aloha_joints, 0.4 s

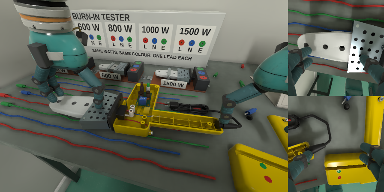R joints 95 55 -99 120 -98 72 6, 368 -164 65, 3 -13 -99, -18 -98 12, 89, tips 0 -53 145, 12 53 147, -12 53 147. L joints 77 66 -79 126 -102 85 -9, 346 222 71, -1 14 -99, 7 -99 -14, 89, tips 0 54 145, 12 -53 147, -12 -53 147. Torso joints 481. Base. Head 14 40. Camera 191 20 246, 75 18 -64, 23 -97 0
[1.335, 1.151, -1.374, 2.197, -1.775, 1.486, -0.151, 0.71, 0.000, 0.054, 0.145, 0.012, -0.053, 0.147, -0.012, -0.053, 0.147, 1.660, 0.968, -1.724, 2.100, -1.713, 1.261, 0.101, 0.71, 0.000, -0.053, 0.145, 0.012, 0.053, 0.147, -0.012, 0.053, 0.147, 0.481, 0.000, 0.000, 0.000, 0.237, 0.697]

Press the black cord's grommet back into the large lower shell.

[1.318, 1.152, -1.384, 2.195, -1.798, 1.476, -0.153, 0.71, 0.000, 0.054, 0.145, 0.012, -0.053, 0.146, -0.012, -0.053, 0.146, 1.641, 0.969, -1.733, 2.096, -1.733, 1.250, 0.098, 0.71, 0.000, -0.053, 0.146, 0.012, 0.053, 0.147, -0.012, 0.053, 0.147, 0.480, 0.000, 0.000, 0.000, 0.237, 0.697]
